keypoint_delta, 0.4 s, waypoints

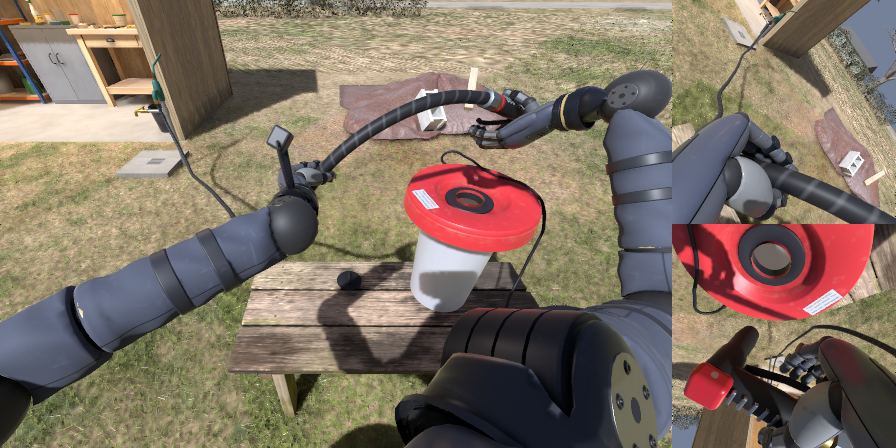R 333 199 610, -31 -11 95, -36 93 -1, 64, tips 15 7 124, 21 86 126, 4 86 125, -12 87 121, -28 89 109. L -23 261 491, 61 13 78, 79 -23 -58, 2, tips 1 -32 122, 21 -47 123, 3 -51 125, -11 -69 121, -20 -98 103. Head -45 39. Camera 1220, 0 63 78, 100 0 0

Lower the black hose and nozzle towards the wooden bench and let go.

R500498497499503500502495500t500500500i500500500m500501500r500500500l501501500 L506494494492497506499498499t521452476i499518490m502515492r499506499l492517506
